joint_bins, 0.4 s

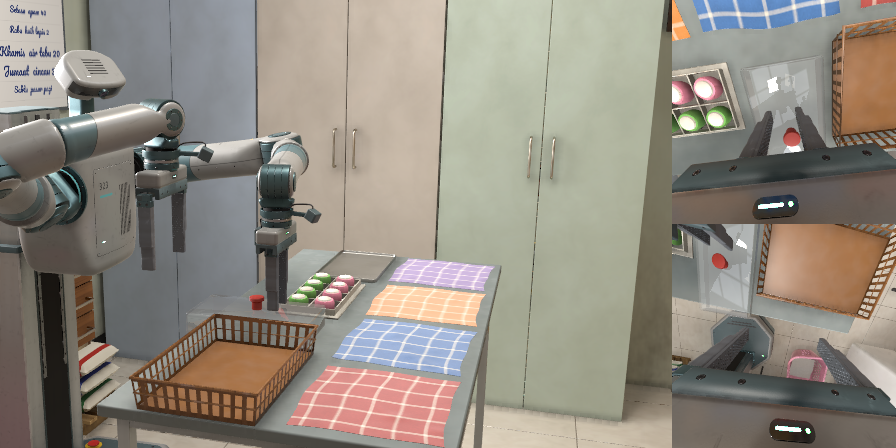R joints 131 66 -103 130 -62 98 -116, 403 -333 201, 0 0 -100, 0 -100 0, 128. L joints 100 -4 -95 79 -80 86 -101, 573 -151 65, 0 0 -100, -6 -100 0, 42. Torso joints 558. Base. Camera 1005 -1646 569, -20 96 -21, 98 20 2

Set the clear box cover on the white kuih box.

128 128 128 128 128 128 128 255 128 126 128 129 128 128 130 100 128 128 128 128
